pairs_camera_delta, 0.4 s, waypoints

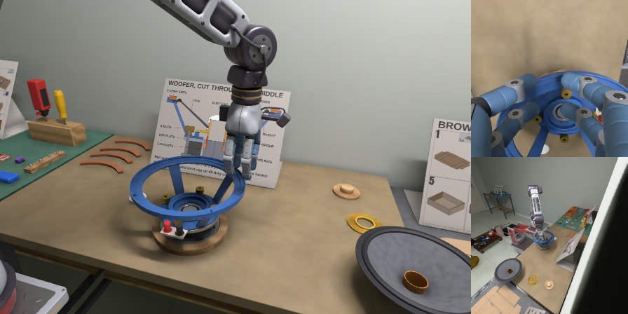R 14 23 655, -5 89 45, -27 42 -87, 25, tips 19 -20 146, 18 20 147, -18 19 147, -18 -20 147. Base. Camera 488, 5 -89 -45

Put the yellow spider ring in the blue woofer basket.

position x=+1 y=+0 z=+0 rotation rx=+0.0 ry=+0.0 rz=+0.1 grip=-1 thumb thumb_x=+0 thumb_y=+0 thumb_z=+1 index index_x=+0 index_y=+0 index_z=+0 middle middle_x=+0 middle_y=+0 middle_z=+0 ring ring_x=+0 ring_y=+0 ring_z=+0 | base forward=+0 left=-84 turn_left=+0.0
